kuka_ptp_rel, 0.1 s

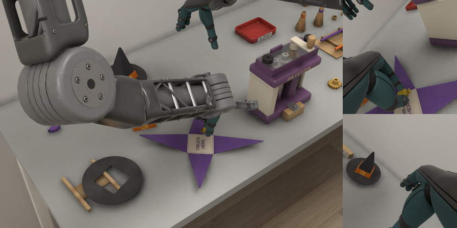R joints -49 16 -18 129 -8 -41 7, 221 -137 171, 1 0 -100, 94 34 1, 96, tips 15 -12 123, 21 106 124, 4 106 125, -13 107 122. L joints -39 7 -57 86 -75 -44 78, 26 -68 46, -1 -1 -100, -95 31 0, 3, tips 15 -34 124, 16 -58 126, 6 -45 63, -10 -43 55. Torso joints 701. Base. Camera -629 335 826, 65 -31 -69, -43 -90 0

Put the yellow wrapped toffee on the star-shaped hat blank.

L: PTP_REL {A1 0.26, A2 -0.19, A3 0.00, A4 -0.61, A5 -0.20, A6 0.13, A7 0.43}
L: GRIP(0.1)
